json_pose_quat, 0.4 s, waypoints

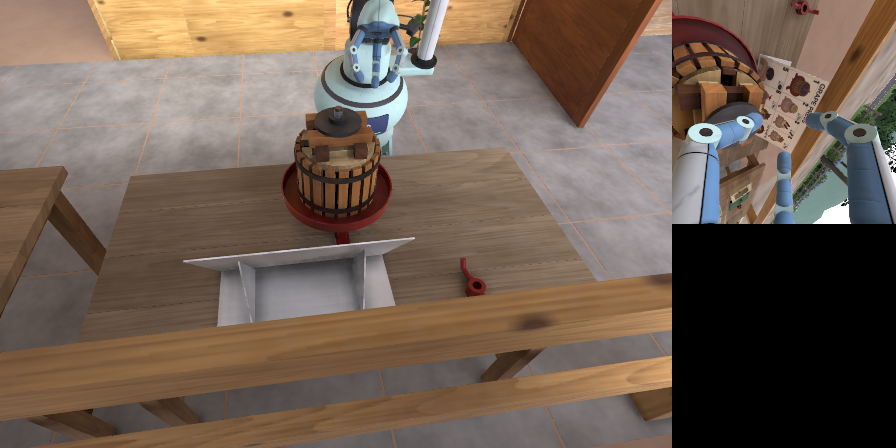R 347 -59 405, 66 -10 -74, 72 -18 67, 56, tips 0 -36 147, 31 18 146, -31 18 146. Base. Camera 1089 -232 809, -64 8 -76, 11 99 2
{"arm": {"position": [0.347, -0.059, 0.405], "rotation": [0.264, 0.730, 0.581, 0.243], "gripper": 0.056, "thumb": [0.000, -0.036, 0.147], "index": [0.031, 0.018, 0.146], "middle": [-0.031, 0.018, 0.146]}, "base": [0.000, 0.000, 0.000]}

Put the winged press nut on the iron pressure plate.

{"arm": {"thumb": [0.000, -0.036, 0.146]}, "base": [0.003, 0.053, 0.000]}
